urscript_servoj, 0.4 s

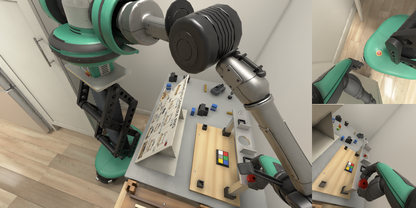R joints 44 111 -128 52 28 72 53, -1 -747 1020, 0 -1 -100, 98 20 0, 29, tips 16 25 124, 24 68 125, 6 69 125, -10 40 66, -22 39 60. L joints 0 8 -3 20 31 -26 -39, 70 270 516, -64 5 -76, -74 23 64, 96, tips 15 12 123, 21 -106 124, 4 -106 125, -13 -107 122, -28 -104 102. Torso joints 411. Base. Camera -311 -604 1484, 54 44 -72, 65 -76 3
servoj([0.7664, 1.9401, -2.2350, 0.9025, 0.4916, 1.2517, 0.9210]) # right
rq_move(178) # right
set_thumb([0.016, 0.025, 0.124]) # right
set_index([0.024, 0.068, 0.125]) # right
set_middle([0.006, 0.069, 0.125]) # right
set_ring([-0.010, 0.040, 0.066]) # right
set_little([-0.022, 0.039, 0.060]) # right
servoj([0.0000, 0.1360, -0.0463, 0.3489, 0.5452, -0.4618, -0.6746]) # left
rq_move(0) # left
set_thumb([0.015, 0.012, 0.123]) # left
set_index([0.021, -0.106, 0.124]) # left
set_middle([0.004, -0.106, 0.125]) # left
set_ring([-0.013, -0.107, 0.122]) # left
set_little([-0.028, -0.104, 0.102]) # left
set_torso([0.411])
set_base([0.000, 0.000, 0.0000])

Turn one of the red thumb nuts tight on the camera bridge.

servoj([0.7233, 2.0081, -2.1727, 1.0340, 0.5339, 1.1021, 1.0084]) # right
rq_move(231) # right
set_thumb([0.018, 0.055, 0.114]) # right
set_index([0.022, 0.053, 0.120]) # right
set_middle([0.006, 0.055, 0.120]) # right
set_ring([-0.010, 0.040, 0.063]) # right
set_little([-0.021, 0.039, 0.057]) # right
servoj([0.0029, 0.1359, -0.0454, 0.3432, 0.5483, -0.4596, -0.6793]) # left
set_base([0.000, 0.000, 0.0003])
